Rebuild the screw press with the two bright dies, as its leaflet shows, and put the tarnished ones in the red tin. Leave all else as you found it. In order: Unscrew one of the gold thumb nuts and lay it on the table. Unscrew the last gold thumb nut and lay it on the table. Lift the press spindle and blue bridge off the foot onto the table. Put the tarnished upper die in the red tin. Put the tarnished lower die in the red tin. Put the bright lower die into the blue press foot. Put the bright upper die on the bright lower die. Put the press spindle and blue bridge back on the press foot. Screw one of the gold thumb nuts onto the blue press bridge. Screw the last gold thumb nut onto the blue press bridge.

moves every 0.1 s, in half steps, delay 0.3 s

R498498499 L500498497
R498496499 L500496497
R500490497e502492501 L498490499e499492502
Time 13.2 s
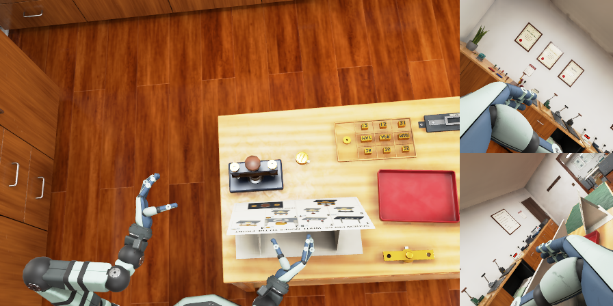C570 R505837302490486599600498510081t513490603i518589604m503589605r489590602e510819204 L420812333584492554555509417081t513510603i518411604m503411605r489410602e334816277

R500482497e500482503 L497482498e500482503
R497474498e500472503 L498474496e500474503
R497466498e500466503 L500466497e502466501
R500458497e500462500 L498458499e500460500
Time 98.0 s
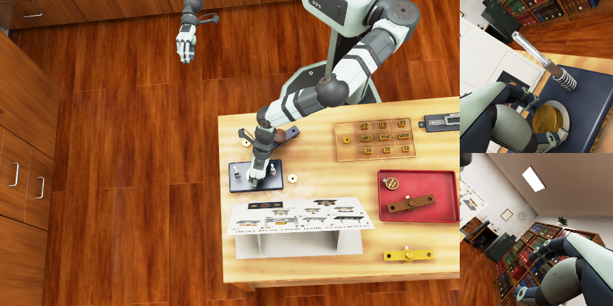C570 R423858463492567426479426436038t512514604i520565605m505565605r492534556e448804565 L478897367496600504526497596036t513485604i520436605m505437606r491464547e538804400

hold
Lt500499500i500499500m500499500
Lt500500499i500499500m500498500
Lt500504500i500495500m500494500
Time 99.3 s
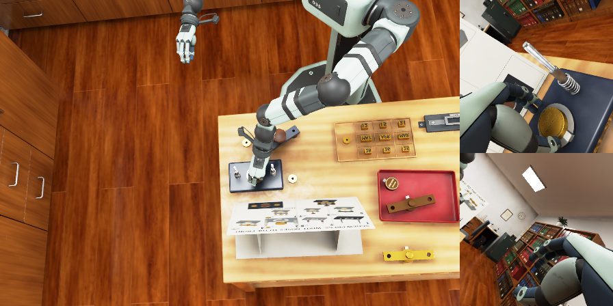C570 R423858463492567426479426436038t512514604i520565605m505565605r492534556e448804565 L478892368496600505527497596045t512489604i520432606m506431606r491467555e539801399

L550406490498516526500t500502500e614444457
L561416488497514530500
L569428484498512533500m500501500
L572440483495510536500
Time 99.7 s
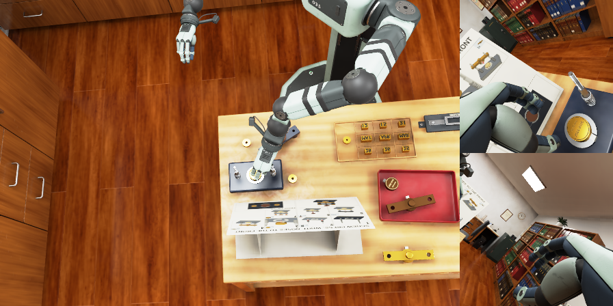C570 R423858463493567426479426436038t512514604i520565605m505565605r492534556e448805565 L483871366485599505539501592043t512488604i520433606m506433605r491466555e554785392

L577452483491506536500
L581462481491502536500
L587470477489500534500
L593476474485498534500
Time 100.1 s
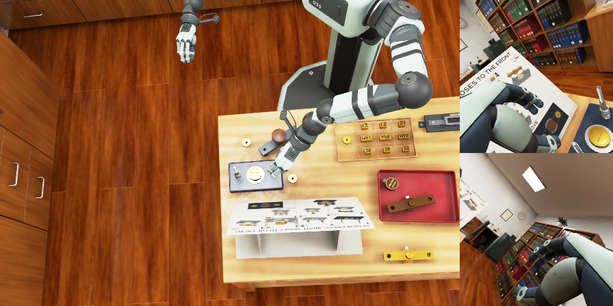C570 R423858463492567426479426436038t512514604i520565605m505565605r492534556e448805566 L498856363460592504544516588043t512488604i520433606m506433605r491466555e585779385

L600482472483496530500
L604488467483492527500
L603496464482490521500
L601504465482488514500e583596579
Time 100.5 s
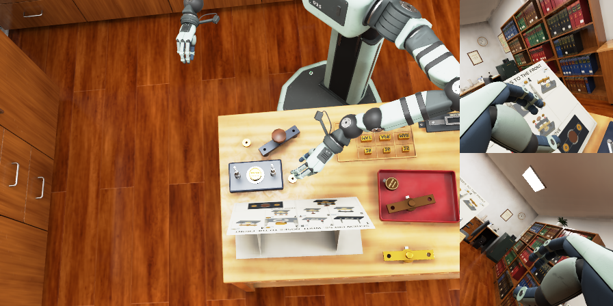C570 R423858463492567426479426436038t512514604i520565605m505565605r492534556e448805565 L516849358438578495537535586043t512488604i520433606m506434605r491466555e618792387

L597512462485486507500e559578576
L597516460487484501500e543558569
L594520457490484493500
L589524456497484488500
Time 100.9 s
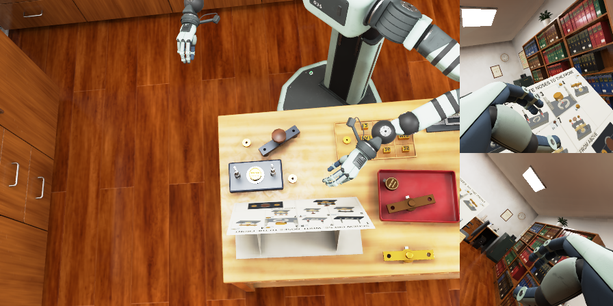C570 R423858463492567426479426436038t512514604i520565605m505565605r492534556e448805565 L538848350429567480524550583043t512488604i520433606m506434605r491466555e642816403

L586528454502484484500
L584534450504482481500
L578538448509482477500
L572538446513484475500
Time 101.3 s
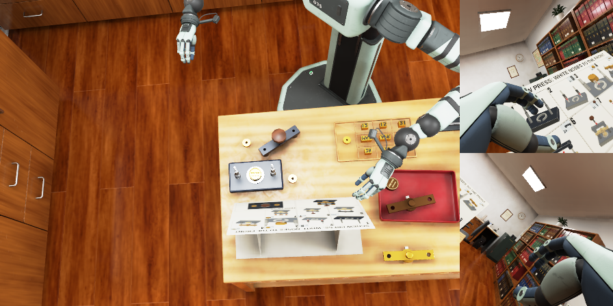C570 R423858463492567426479426436038t512514604i520565605m505565605r492534556e448804565 L558853340436570468518553583043t512488604i520433606m506434605r491466555e650825417

L567542443517484473500
L562544444520484473500
L553546445522484474500
L549546444523484475500
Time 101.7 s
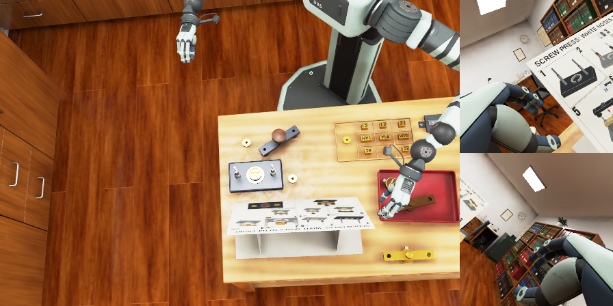C570 R423858463492567426479426436038t512514604i520565605m505565605r492534556e448804565 L576863327454583467515543589043t512488604i520433606m506434605r491466555e651823417

L544550443525484476500
L538552441524484478500
L535554439522484477500
L532554439522484477500
